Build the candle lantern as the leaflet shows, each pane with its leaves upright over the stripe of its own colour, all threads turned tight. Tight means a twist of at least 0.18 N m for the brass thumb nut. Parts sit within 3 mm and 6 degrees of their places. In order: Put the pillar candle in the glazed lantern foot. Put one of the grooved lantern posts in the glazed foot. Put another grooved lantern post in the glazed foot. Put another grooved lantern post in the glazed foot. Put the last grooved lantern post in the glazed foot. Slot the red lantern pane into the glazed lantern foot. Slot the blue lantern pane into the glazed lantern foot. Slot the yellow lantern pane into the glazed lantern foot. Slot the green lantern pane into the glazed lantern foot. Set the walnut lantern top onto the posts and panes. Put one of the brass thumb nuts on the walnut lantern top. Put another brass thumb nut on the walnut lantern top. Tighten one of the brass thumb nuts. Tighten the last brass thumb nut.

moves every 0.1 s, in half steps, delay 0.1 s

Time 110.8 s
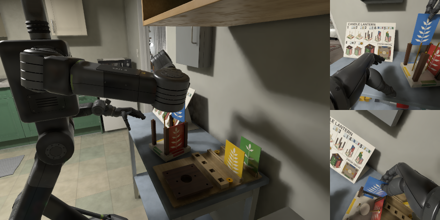C520 R517559472497598522586491550000t514539624i524551625m506552625r490543556l478542551e503526371 L458603493564571472437528428096t515512623i521394624m504394625r487393622l472396602e333581483

R499534498498502501500
R499544498e497514499
R500546500500500500500
R500538500
R500526500
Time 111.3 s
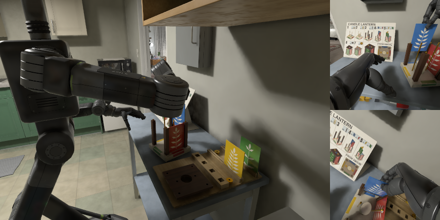C520 R516569472497598521586492550000t514539624i524551625m506552625r490543556l478542551e503530371 L458603493564571472437528428096t515512623i521394624m504394625r487393622l472396602e333581483

R500512500
hold
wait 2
R501502497
R501508497500502500500
R499518498
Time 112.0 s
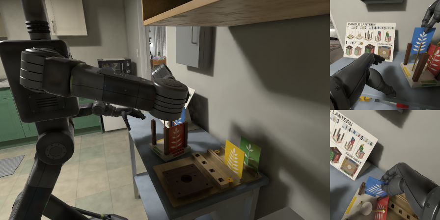C520 R517572472497598521586492550000t514539624i524551625m506552625r490543556l478542551e502532370 L458603493564571472437528428096t515512623i521394624m504394625r487393622l472396602e333581483

R498524501499504498500
R500532500t503516494
R500538500
R500540500
R500538500
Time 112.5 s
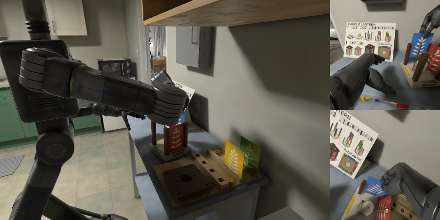C520 R517578472498598521587491548000t514539624i524551625m506552625r490543556l478542551e501536371 L458603493564571472437528428096t515512623i521394624m504394625r487393622l472396602e333581483

R499530498
R499518498
R500508500
hold
hold
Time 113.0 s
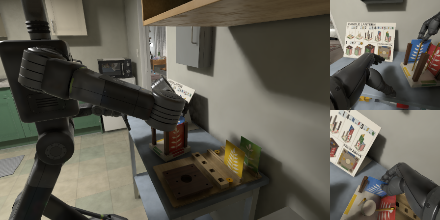C520 R516586472498598521587491548000t514539624i524551625m506552625r490543556l478542551e500540371 L458603493564571472437528428096t515512623i521394624m504394625r487393622l472396602e333581483

hold
R499504498
R501510497e500500496
R501520497503500501500e498504497
R502524499
R500522500
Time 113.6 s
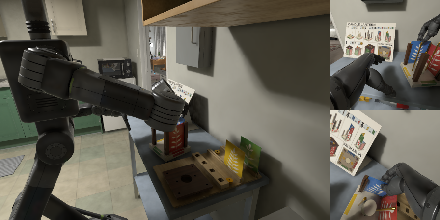C520 R516588472498598522587491548000t514539624i524551625m506552625r490543556l478542551e500540370 L458603493564571472437528428096t515512623i521394624m504394625r487393622l472396602e333581483

R500514500t502512496i498493498m500496498
R500506500t501504498i499498499m500499499
Rt500499500i500501500m500501500
Rt500499500i500502500m500501500
Rt500498500i500502500m500502500
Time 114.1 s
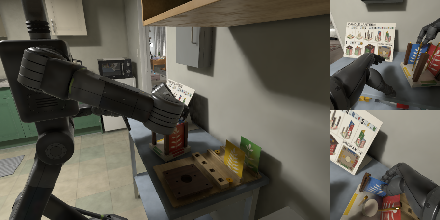C520 R517592472498598522587491548000t514537624i524552626m506553625r490543556l478542551e499542370 L458603493564571472437528428096t515512623i521394624m504394625r487393622l472396602e333581483

Rt500498500i500502500m500502500
Rt500494500i500507500m500506500r500499501l500499501
Ri500508500m500506501r500497503
Rt501498501r500498506l501498505
Rm500502500l501499504
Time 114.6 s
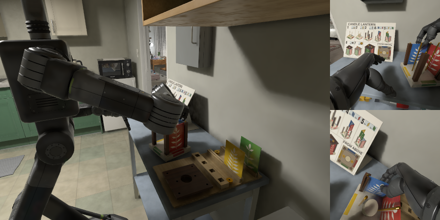C520 R517592472498598522587491548009t514533624i524557626m506558625r490542557l478541551e499542370 L458603493564571472437528428096t515512623i521394624m504394625r487393622l472396602e333581483

Rm500501500r500500503
Rr500500502l501499503
R500498500r500500502
Rr500500502l500499503
Rt500499500r500500502
Rr500500502
Rl500501501
hold
